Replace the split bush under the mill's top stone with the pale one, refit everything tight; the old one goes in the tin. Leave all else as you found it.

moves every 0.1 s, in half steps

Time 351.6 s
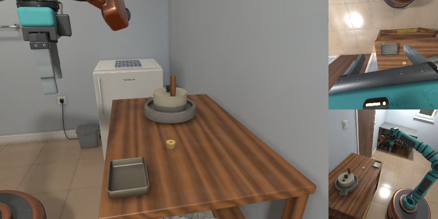C521 R447525350500600500464500593110

R497498501
E491509
E467533
E433567
E398602
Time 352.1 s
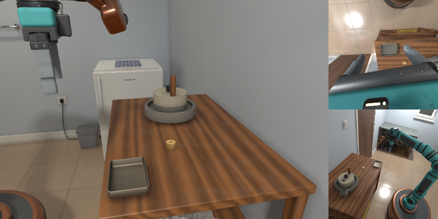C521 R447525350500600500464500593110

E371629
E358642
E360639
E379621
E410589
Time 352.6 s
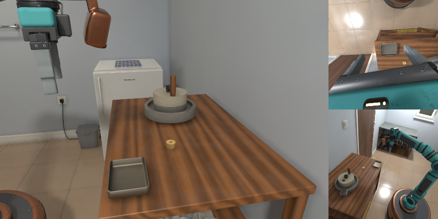C521 R447525350500600500464500593110

hold
hold
hold
hold
hold
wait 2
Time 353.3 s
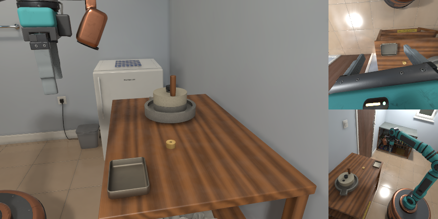C521 R447525350500600500464500593110

R508498524500504500500
R519502550500512500495
R534506586500522500500
R542508607500532500494
R550508621501540498500
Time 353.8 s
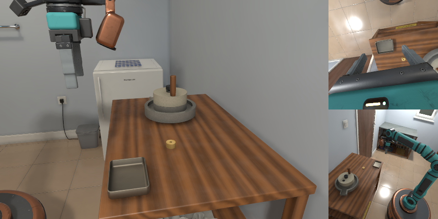C521 R453527365499600500478500597100

R552508625501548498495
R553510626500554498500
R554510627500560500494
R554510628502564500500
R552510627502568498493
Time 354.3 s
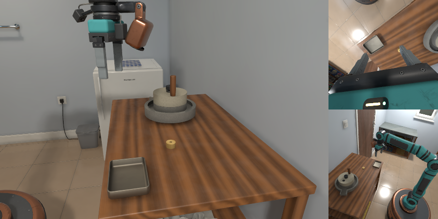C521 R465529390499600499516501599089

R554510627502570498500
R552510627501572498493
R553510627502574499500
R552510626502576499494
R554510626502576499500
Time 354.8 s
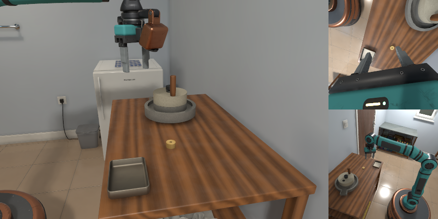C521 R478532421500600499571500570069

R554510626501574499494
R553510627503572500500
R553510627502570501494
R552510626502566501500
R553512625500562500495
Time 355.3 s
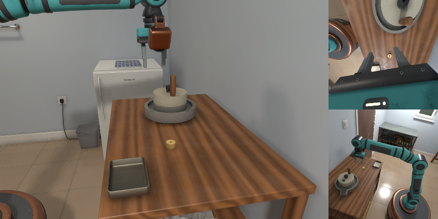C521 R491535449500600499597500523052

R554510624501558498500
R554512624502554498497
R552518622502548500500
R547530613502540500500
R535542584500530500500
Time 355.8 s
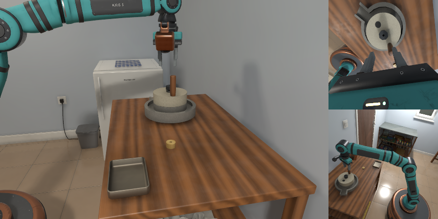C521 R503540476500600499599500485049

R520548550502520500500
R507534519502510500500
hold
hold
hold
hold
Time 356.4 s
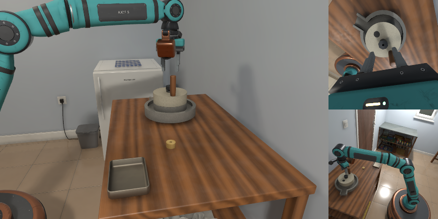C521 R504545481500600500598500479049

hold
R498494498
hold
hold
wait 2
R497520497
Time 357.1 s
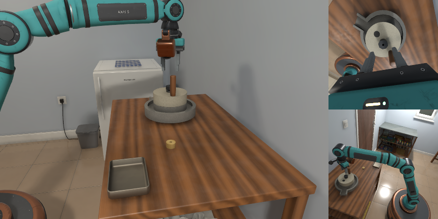C521 R504545481500600500598500479049

R495544495500498500500
R494572493
R497584495
R497578496
R498560500
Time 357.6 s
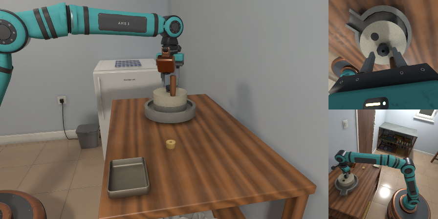C521 R504561480500600500598500480049

R498532500
hold
hold
hold
R498496498500500500460
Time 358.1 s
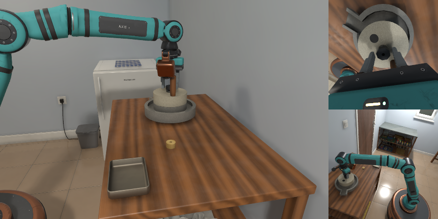C521 R504564480500600500598500480047

R498496498500500500460
R498496498500500500463
hold
R498496498500492500500
R498496498500456500500
R498496498500412500500
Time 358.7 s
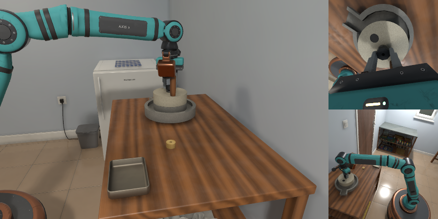C521 R504564480500600500598500482034

R498496498500382500500
R498496498500372500500
R498496500500372500500
R498496499500372500500
R498496499500372500500
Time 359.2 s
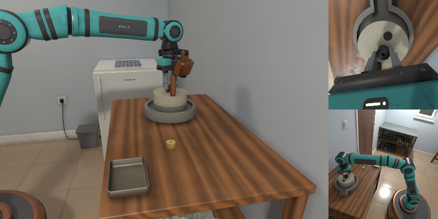C521 R504564480500600500568500573034

R499496499500372500500
R497496499500372500500
R497496499500372500500
R498496498500372500500
R498496498500372500500
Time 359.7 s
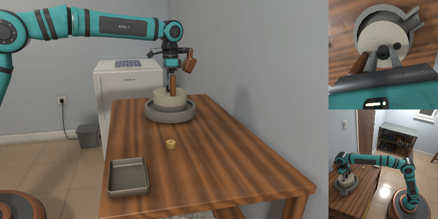C521 R504564480500600500486500599034

R497496497500372500500
R496496498500372500500
R497496498500372500500
R497496497500372500500
R498496497500372500500
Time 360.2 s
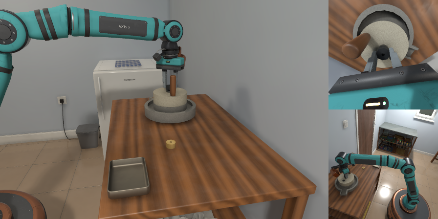C521 R504564480500600500406500533034

R497496497500372500500
R498496498500374500500
R498496498500374500500
R499496498500372500500
R499496497500372500500
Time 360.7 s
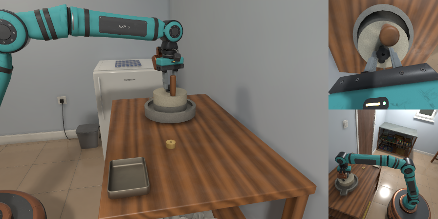C521 R504564480500600500415500447034

R500496497500372500500
R499496498500372500500
R499496498500372500500
R499496498500380500500
R498496498500416500500
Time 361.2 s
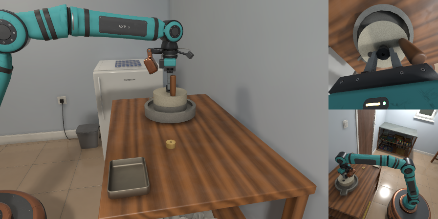C521 R504564480500600500498500400034

hold
hold
hold
hold
R499496498500500500511
hold
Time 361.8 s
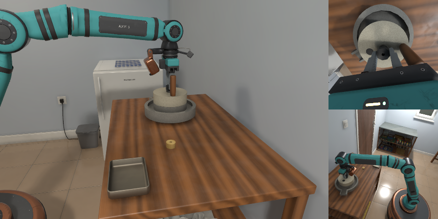C521 R504564480500600500525500403040

hold
hold
R498498500500524500500
R498498500500564500500
R498498500500602500500
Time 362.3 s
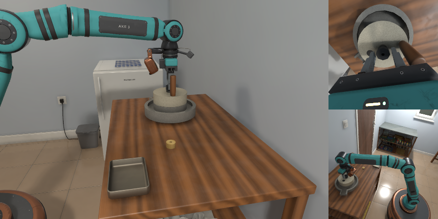C521 R504564480500600500503500400045

R498498500500622500500
R498498498500626500500
R499498498500626500500
R499498498500626500500
R499496498500626500500
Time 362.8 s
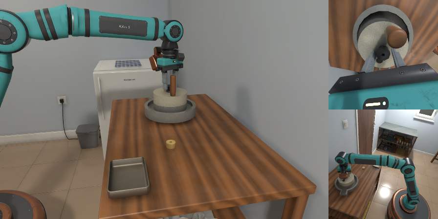C521 R504564480500600500419500442045

R498496499501626498500
R498496499501626498500
R498498499501626498500
R498498500500626500500
R498498498500626500500
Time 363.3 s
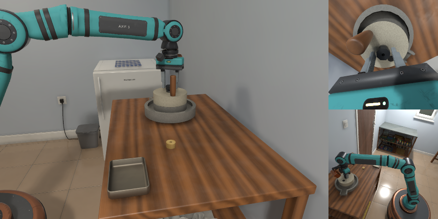C521 R504564480500600500406500535045

R498496499500626500500
R497496499500626500500
R497496500500626500500
R498498499500626500500
R498498499500626500500
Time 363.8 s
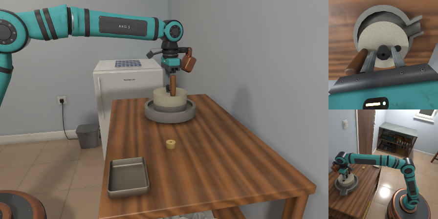C521 R504564480500600500468500595045

R498498499501626498500
R498498500500626498500
R498498498498626500500
R499498498500626500500
R500498500500626500500
